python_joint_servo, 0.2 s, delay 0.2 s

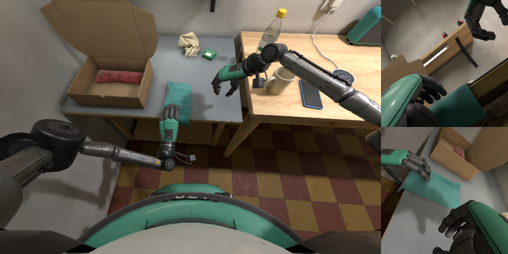R joints 56 46 -59 91 85 -58 -39, 523 -131 80, 1 1 -100, 34 94 1, 24, tips 15 27 124, 21 67 125, 4 66 125, -13 67 122, -28 69 110. L joints 55 23 -124 80 -58 -96 136, 474 63 -15, 90 -8 -43, -43 4 -90, 70, tips 15 -4 124, 21 -89 125, 4 -89 125, -13 -90 121, -27 -90 109. Torso joints 232. Base. Head 0 55. Camera 129 0 543, 46 0 -89, 0 -100 0
right.servo_j([0.985, 0.809, -1.035, 1.594, 1.487, -1.011, -0.685])
right.gripper.move(0.024)
right.move_thumb(0.015, 0.027, 0.124)
right.move_index(0.021, 0.067, 0.125)
right.move_middle(0.004, 0.066, 0.125)
right.move_ring(-0.013, 0.067, 0.122)
right.move_little(-0.028, 0.069, 0.110)
left.servo_j([0.963, 0.396, -2.158, 1.404, -1.011, -1.673, 2.368])
left.gripper.move(0.070)
left.move_thumb(0.015, -0.004, 0.124)
left.move_index(0.021, -0.089, 0.125)
left.move_middle(0.004, -0.089, 0.125)
left.move_ring(-0.013, -0.090, 0.121)
left.move_little(-0.027, -0.090, 0.109)
torso.move(0.232)
base.move(0.000, 0.000, 0.000)
head.move(0.001, 0.959)

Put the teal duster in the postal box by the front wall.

right.gripper.move(0.025)
right.move_ring(-0.013, 0.067, 0.123)
right.move_little(-0.027, 0.069, 0.109)
left.servo_j([0.924, 0.442, -2.106, 1.468, -1.076, -1.670, 2.315])
left.gripper.move(0.053)
left.move_thumb(0.015, -0.013, 0.124)
left.move_index(0.021, -0.082, 0.125)
left.move_middle(0.004, -0.082, 0.125)
left.move_ring(-0.013, -0.082, 0.121)
left.move_little(-0.027, -0.086, 0.109)
